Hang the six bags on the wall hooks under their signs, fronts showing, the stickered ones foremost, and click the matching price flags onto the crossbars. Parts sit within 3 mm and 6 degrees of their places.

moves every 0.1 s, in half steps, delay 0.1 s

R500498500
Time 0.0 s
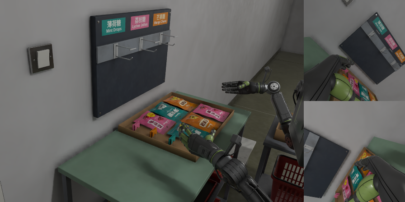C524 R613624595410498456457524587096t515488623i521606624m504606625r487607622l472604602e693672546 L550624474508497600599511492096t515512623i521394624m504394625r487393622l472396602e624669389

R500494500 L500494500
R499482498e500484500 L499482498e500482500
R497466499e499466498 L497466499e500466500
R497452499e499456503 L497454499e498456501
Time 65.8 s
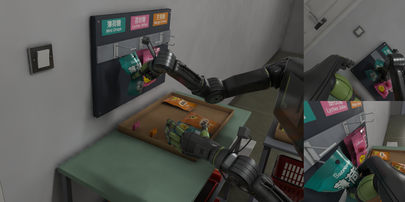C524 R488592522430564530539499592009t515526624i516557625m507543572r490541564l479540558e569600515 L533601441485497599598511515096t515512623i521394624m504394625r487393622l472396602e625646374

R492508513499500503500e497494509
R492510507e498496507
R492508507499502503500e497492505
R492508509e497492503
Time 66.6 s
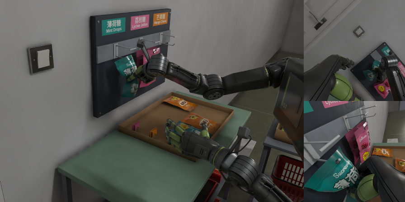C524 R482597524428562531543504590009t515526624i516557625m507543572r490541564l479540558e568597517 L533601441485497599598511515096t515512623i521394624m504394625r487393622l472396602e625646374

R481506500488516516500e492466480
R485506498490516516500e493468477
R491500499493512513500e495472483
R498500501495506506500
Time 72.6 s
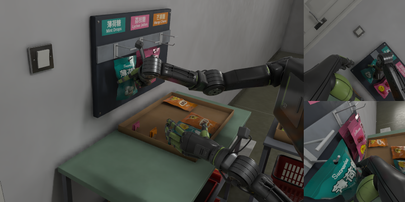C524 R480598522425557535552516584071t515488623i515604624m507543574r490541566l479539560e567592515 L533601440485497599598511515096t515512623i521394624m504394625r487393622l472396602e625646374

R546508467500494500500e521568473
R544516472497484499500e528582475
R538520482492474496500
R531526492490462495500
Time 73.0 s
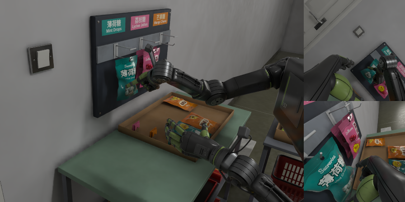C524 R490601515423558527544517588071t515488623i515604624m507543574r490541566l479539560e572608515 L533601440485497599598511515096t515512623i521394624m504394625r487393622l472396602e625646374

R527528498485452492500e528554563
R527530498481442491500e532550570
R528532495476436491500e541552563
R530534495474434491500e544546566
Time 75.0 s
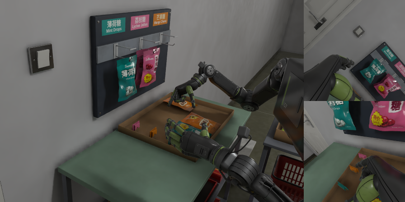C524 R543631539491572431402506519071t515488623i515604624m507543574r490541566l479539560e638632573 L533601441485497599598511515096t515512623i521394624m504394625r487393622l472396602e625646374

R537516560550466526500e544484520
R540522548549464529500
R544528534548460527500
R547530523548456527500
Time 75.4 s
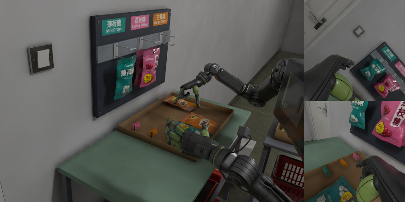C524 R550635551489589456401486495071t515488623i515604624m507543574r490541566l479539560e646630576 L533601441485497599598511515096t515512623i521394624m504394625r487393622l472396602e625646374

R548532519550452526500
R548532521551452524500
R548530525551454522500
R549526531552454517500
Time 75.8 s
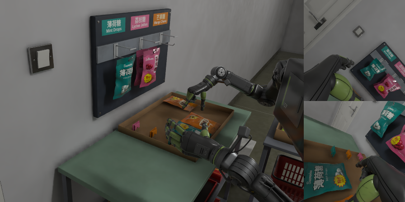C524 R560643558480597486414476455071t515488623i515604624m507543574r490541566l479539560e658628576 L533601441485497599598511515096t515512623i521394624m504394625r487393622l472396602e625646374

R549526535553454515500
R545528536550458512500
R539532532542462508500
R522530523526474502500
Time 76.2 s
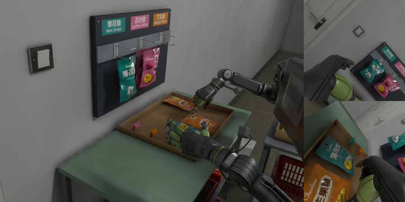C524 R571650567467593518439493421071t515488623i515604624m507543574r490541566l479539560e671624575 L533601441485497599598511515096t515512623i521394624m504394625r487393622l472396602e625646374

R505526511513488500500
R499516503
hold
hold
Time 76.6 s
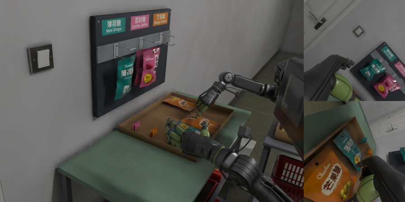C524 R573655570464591523446500416071t515488623i515604624m507543574r490541566l479539560e672624575 L533601441485497599598511515096t515512623i521394624m504394625r487393622l472396602e625646374

hold
hold
hold
R497496497
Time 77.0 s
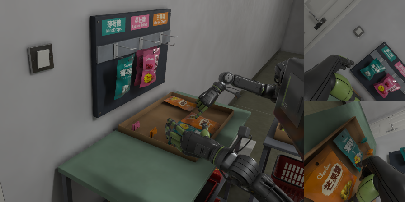C524 R573655570465591523446500416071t515488623i515604624m507543574r490541566l479539560e672624575 L533601441485497599598511515096t515512623i521394624m504394625r487393622l472396602e625646374

hold
R499498496
hold
hold
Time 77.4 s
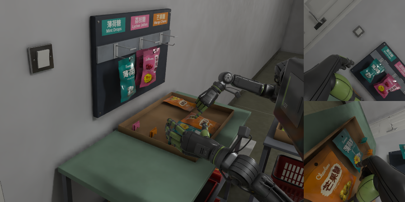C524 R572655569465591523446500416071t515488623i515604624m507543574r490541566l479539560e671624575 L533601441485497599598511515096t515512623i521394624m504394625r487393622l472396602e625646374

hold
hold
hold
hold
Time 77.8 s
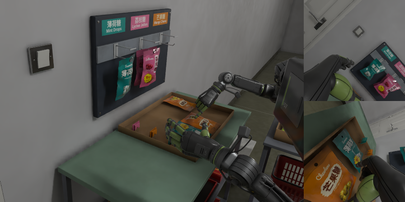C524 R572655569465591523446500416071t515488623i515604624m507543574r490541566l479539560e671624575 L533601441485497599598511515096t515512623i521394624m504394625r487393622l472396602e625646374

R500512500
R503526501
R505540503500498500500
R505548503
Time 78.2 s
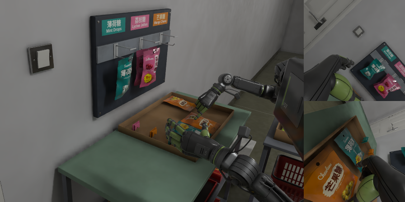C524 R572658570464591523446500416071t515488623i515604624m507543574r490541566l479539560e672625574 L533601441485497599598511515096t515512623i521394624m504394625r487393622l472396602e625646374

R503544501
R502534499
R500522500
R499516498
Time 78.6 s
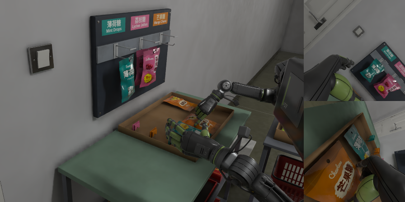C524 R573668570464591522447500415071t515488623i515604624m507543574r490541566l479539560e673627571 L533601441485497599598511515096t515512623i521394624m504394625r487393622l472396602e625646374

hold
R502504499
Rt500511502i500495501
Rt500518502i500488502
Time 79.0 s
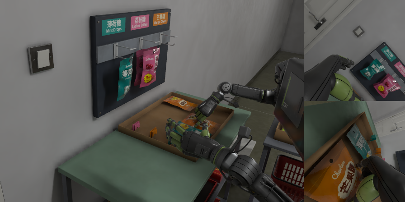C524 R573669570464591522447500415071t515488623i515605624m507543574r490541566l479539560e673628571 L533601441485497599598511515096t515512623i521394624m504394625r487393622l472396602e625646374

Ri500488501
Rt501513500i501495501
Rt501512500i502503499
Rt501515500
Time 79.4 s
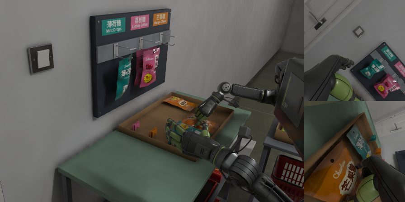C524 R573669570464591522447499415054t514502624i514598625m507543574r490541566l479539560e673628571 L533601441485497599598511515096t515512623i521394624m504394625r487393622l472396602e625646374

Rt501515500
Rt501506500i501491502l500500499
Rt502511499i501482503m500500498r500500498l500500498
Rt502518498i501474503m500500497r500500497l500500497
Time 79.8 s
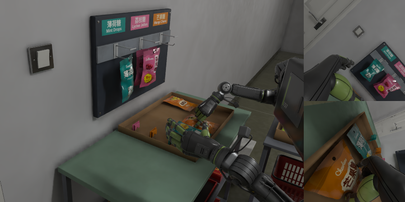C524 R573669570464591522447499415045t514512624i514601625m507543574r490541566l479540559e673628571 L534601441485497599598511515096t515512623i521394624m504394625r487393622l472396602e625646374

Rt502519498i502475502m500500497l501500497
Rt501516497i502478500m500500497r500500497
Rt501512498i502481499m500500497r500500497l501501498
Rt501511497i502482498m500500497l500500498
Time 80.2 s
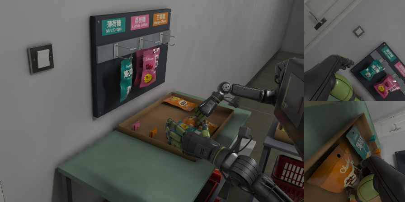C524 R573669570463591521447499415021t516527623i514584626m507544570r490541562l479540556e673628571 L533601441485497599598511515096t515512623i521394624m504394625r487393622l472396602e625646374

Rt500512497i502483497m500500497r500500497l500500498
Rt500513497i502480497m500500497l500500498
Rt500513497i502481496m500500497r500501497l500501498
Rt500508499i502486498m500500497l500501498
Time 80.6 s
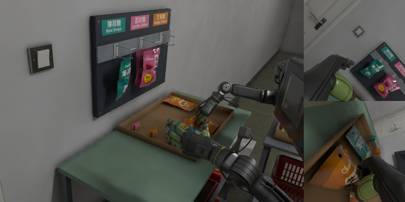C524 R573668569463591521447498415007t516537621i515574625m507544566r491541559l479540553e673628571 L533601441485497599598511515096t515512623i521394624m504394625r487393622l472396602e625646374

Rt500504500i502492499m500501498r499501498l500501498
Rt499499501i501497500m500501498
Rt499499501i501498500m500501499r499501499l500501499
Rt499498501i500499500m500500501r500501500l500500501
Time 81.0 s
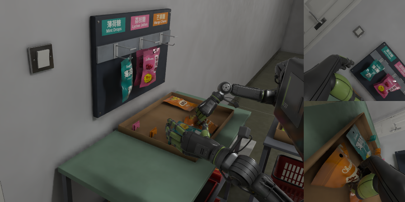C524 R573669570463591522447499415003t516539622i515570624m507545563r490542557l478541551e673628571 L533601441485497599598511515096t515512623i521394624m504394625r487393622l472396602e625646374

Rt499498501i500499500m500499503r500500502
R501500502m500499504r500500503l501499503
R501494502t499499501i501500501m500499504r500499503
R500484500t499499501m500500504r500499503l501499503e498500501
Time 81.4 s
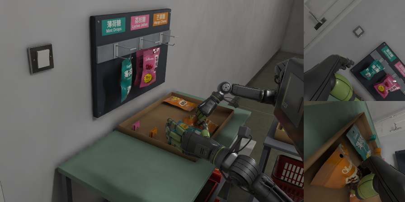C524 R573669570464591522447499415008t516535623i514572625m507544566r490542559l478541553e673627571 L533601441485497599598511515096t515512623i521394624m504394625r487393622l472396602e625646374

R499474498r500499503
R499462498t500501500m500500503l500499502
R501454497i500498499r500500502
R501454497l500500501
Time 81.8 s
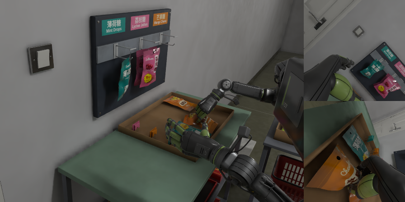C524 R573663570464591522447500415010t515533625i515573626m507544570r490541562l479540556e672626572 L533601441485497599598511515096t515512623i521394624m504394625r487393622l472396602e625646374

R500460500i500498500m500500501
R500470500r500500501l501500501
R499482498m500500501
R499490498
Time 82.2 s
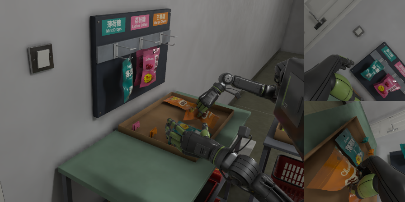C524 R573656570464591522447500415009t515534625i515573626m507544571r490541563l479540557e672624574 L533601441485497599598511515096t515512623i521394624m504394625r487393622l472396602e625646374

hold
Rm500500501
hold
hold
